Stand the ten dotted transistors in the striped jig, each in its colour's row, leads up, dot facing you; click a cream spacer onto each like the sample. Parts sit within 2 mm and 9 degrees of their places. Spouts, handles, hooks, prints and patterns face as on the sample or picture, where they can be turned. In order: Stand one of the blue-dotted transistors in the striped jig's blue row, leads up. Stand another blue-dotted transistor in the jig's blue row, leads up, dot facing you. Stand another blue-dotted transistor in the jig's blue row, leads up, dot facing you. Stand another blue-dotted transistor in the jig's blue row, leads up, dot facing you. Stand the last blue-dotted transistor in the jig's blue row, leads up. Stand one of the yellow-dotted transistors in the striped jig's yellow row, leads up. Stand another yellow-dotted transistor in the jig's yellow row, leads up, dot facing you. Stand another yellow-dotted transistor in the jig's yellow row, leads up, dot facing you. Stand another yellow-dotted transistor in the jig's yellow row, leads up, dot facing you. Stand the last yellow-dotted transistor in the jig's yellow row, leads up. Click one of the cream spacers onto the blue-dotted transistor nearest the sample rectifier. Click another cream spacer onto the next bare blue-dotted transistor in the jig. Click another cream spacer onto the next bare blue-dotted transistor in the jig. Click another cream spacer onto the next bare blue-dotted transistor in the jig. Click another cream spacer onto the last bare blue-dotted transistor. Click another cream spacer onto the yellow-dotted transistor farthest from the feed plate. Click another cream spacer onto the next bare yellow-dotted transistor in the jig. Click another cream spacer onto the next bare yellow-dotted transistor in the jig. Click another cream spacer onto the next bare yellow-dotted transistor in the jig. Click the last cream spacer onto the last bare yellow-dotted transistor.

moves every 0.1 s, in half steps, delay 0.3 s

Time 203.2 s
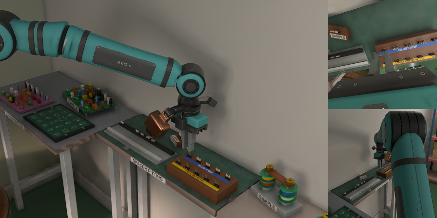C528 R518675512501600500568500427014

R498500500
R500504502
R500508502
R500510502
hold
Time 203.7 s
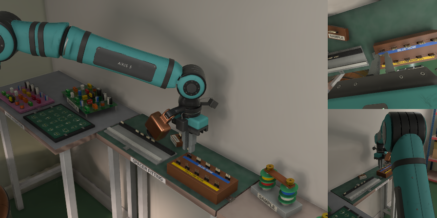C528 R519676511501600500568499427014

R496504501
R495504497
R496504499
R500504500
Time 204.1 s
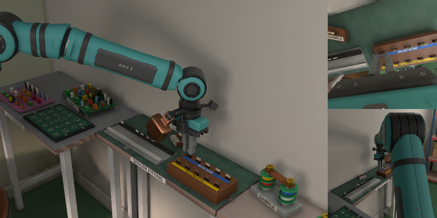C528 R519678512501600500568500427014

R502506502
R503508504
R503510504
R500512502
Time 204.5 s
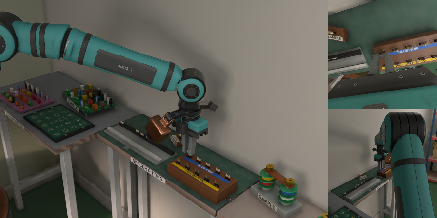C528 R519679512501600500568500427014

R498512500
R498512500
hold
R498510500500500502500
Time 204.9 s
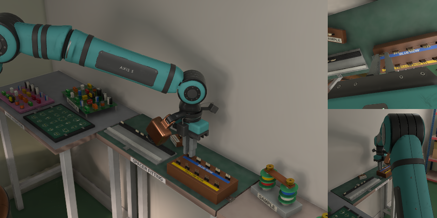C528 R519681512501600500568499427014

hold
hold
hold
R498502500498500502500
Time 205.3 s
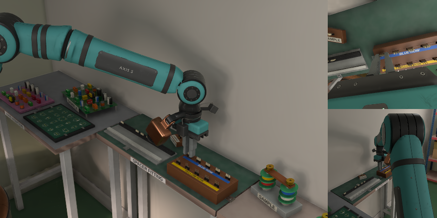C528 R519681512501600500568499427014

R498494498497500505500
R498496498
R498500498
hold
hold
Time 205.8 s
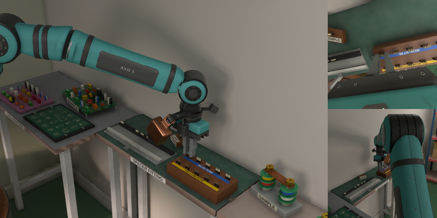C528 R519681512499600499568500427014

hold
R498500500498500500510
R498500500498500500508
hold
R498498500500500500500
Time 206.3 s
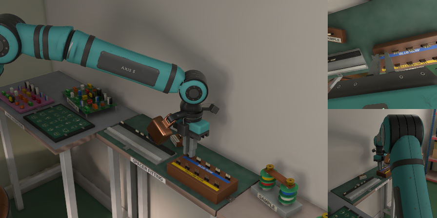C528 R519681512499600499568500427014

R498490500
R498480500
R494462503
R489442508
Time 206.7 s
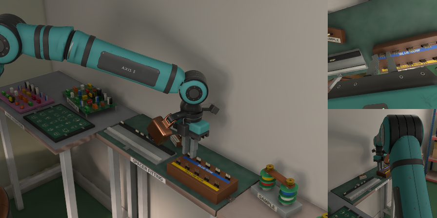C528 R519681512498600498568500427022

R473440527
R451452552
R431472576
R420488586502500500500
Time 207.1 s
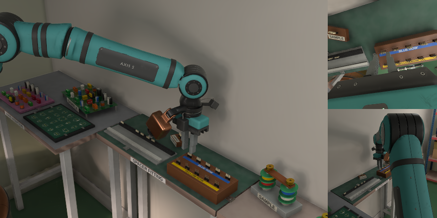C528 R518676513498600498568500427022

R417494591
R415498591
R415500593
R413502593
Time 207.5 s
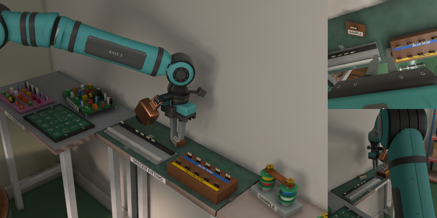C528 R508671524499600498568500427022

R413502593
R413504591502500500500
R415506591
R415508591
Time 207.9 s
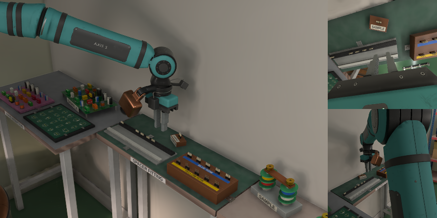C528 R495672539499600499568500427022

R415510591
R415512593
R415516591502500500500
R417520591
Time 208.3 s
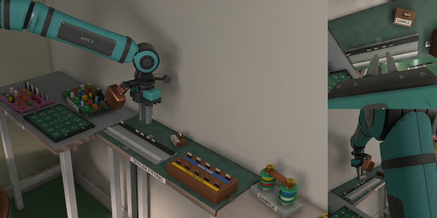C528 R481673554499600499568500427022

R422526584
R432530574
R445530555
R464528535
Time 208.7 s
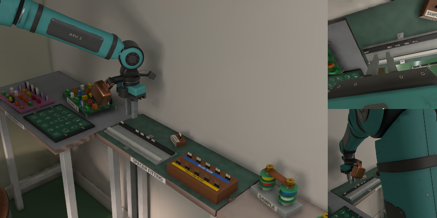C528 R468676569500600499568500427022

R479520520502500500500
R489510508
hold
hold
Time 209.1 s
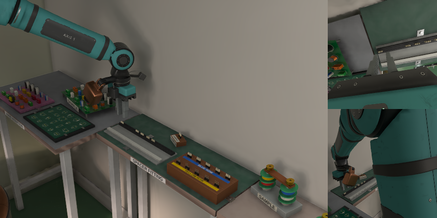C528 R460681577500600500568500427022

hold
hold
R498512498
R495524497
R495532497
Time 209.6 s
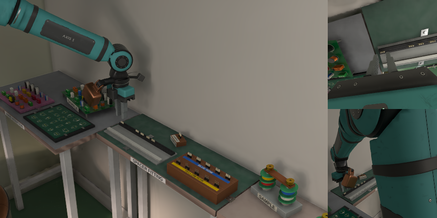C528 R459683578500600500568500427022

R497530496498500498500
R498524498
R498516498
R498508498500500500500
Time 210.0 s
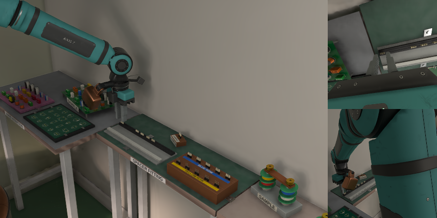C528 R459686578500600500568500427022

hold
hold
hold
R498496500500500500486
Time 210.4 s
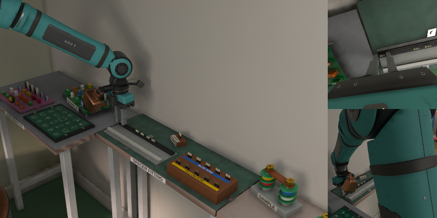C528 R459689578500600499568499427022

hold
R500498498
hold
hold
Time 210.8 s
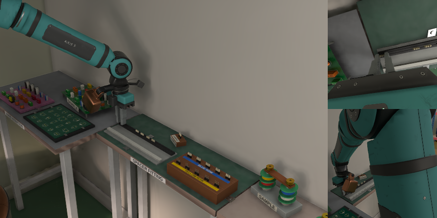C528 R459689578500600499568499427014

hold
R500486498
R501474496
R512458479
R525450461
R543448437
R558452418
